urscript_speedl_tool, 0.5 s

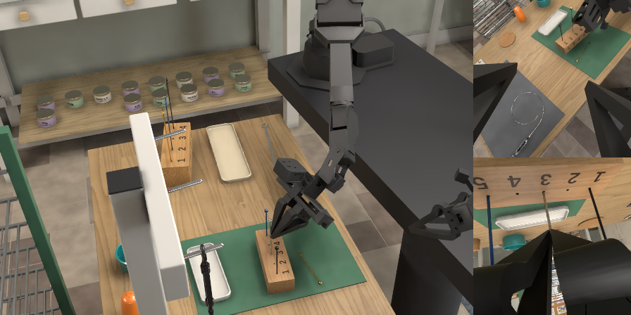R 30 837 820, -68 64 -36, 47 -1 -88, 1. L 256 648 640, -72 64 28, 62 40 68, 66. Camera 932, -3 62 79, 100 5 0

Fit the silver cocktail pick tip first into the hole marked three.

speedl(in_tool([0.029, 0.002, 0.022, 0.02, 0.03, -0.03]), a=5) # right
rq_move(255) # right
speedl(in_tool([0.000, 0.000, 0.000, 0.00, 0.00, 0.00]), a=5) # left
rq_move(0) # left
